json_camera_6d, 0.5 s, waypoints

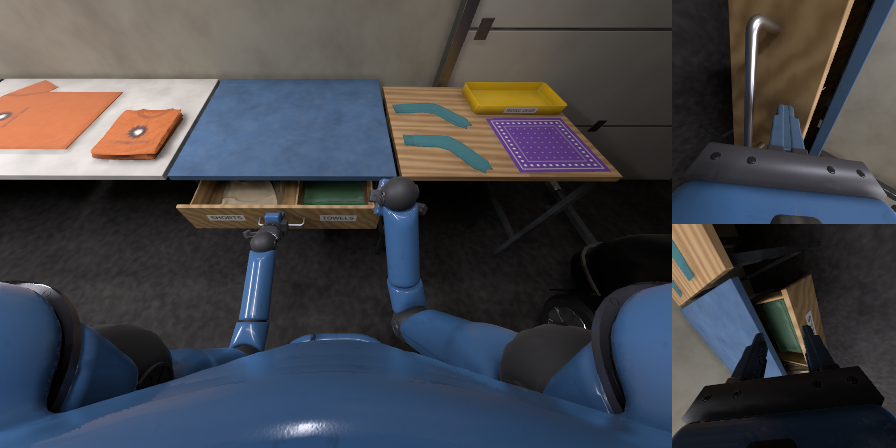R 137 -73 703, 0 -4 100, -17 98 4, 50. L -217 -34 880, 0 -42 91, 0 -91 -42, 0. Base. Head 0 57. Camera 1461, 0 -54 -84
{"right": {"position": [0.137, -0.073, 0.703], "rotation": [0.986, 0.168, 0.003, -0.168, 0.985, 0.042], "gripper": 0.050}, "left": {"position": [-0.217, -0.034, 0.880], "rotation": [-1.000, -0.003, 0.001, 0.003, -0.908, -0.419], "gripper": 0.000}, "base": [0.000, 0.000, 0.000], "head": [0.001, 0.999]}

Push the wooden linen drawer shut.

{"right": {"position": [0.137, -0.074, 0.704], "rotation": [0.986, 0.168, 0.003, -0.168, 0.985, 0.040], "gripper": 0.050}, "left": {"position": [-0.216, -0.086, 0.913], "rotation": [-1.000, 0.001, -0.002, 0.000, -0.904, -0.428], "gripper": 0.000}, "base": [0.000, 0.000, 0.000], "head": [0.003, 0.999]}
